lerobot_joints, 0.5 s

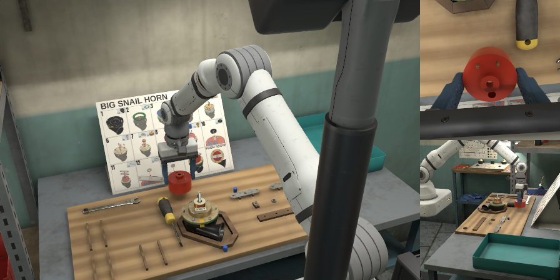R joints -13 47 84 0 50 15, 666 139 948, 0 0 -100, 4 100 0, 72. Torso joints 565. Base. Camera -400 420 1704, 82 -29 -50, -34 -94 -1
{"j1.pos": -12.9, "j2.pos": 46.5, "j3.pos": 84.1, "j4.pos": 0.2, "j5.pos": 49.6, "j6.pos": 15.1, "grip.pos": 66, "t1.pos": 565.4, "forward.pos": 0.0, "left.pos": 0.0, "turn_left.pos": 0.0}

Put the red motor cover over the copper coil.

{"j1.pos": -14.1, "j2.pos": 28.3, "j3.pos": 100.5, "j4.pos": 0.2, "j5.pos": 51.5, "j6.pos": 24.1, "grip.pos": 61, "t1.pos": 565.4, "forward.pos": 0.0, "left.pos": 0.0, "turn_left.pos": 0.0}
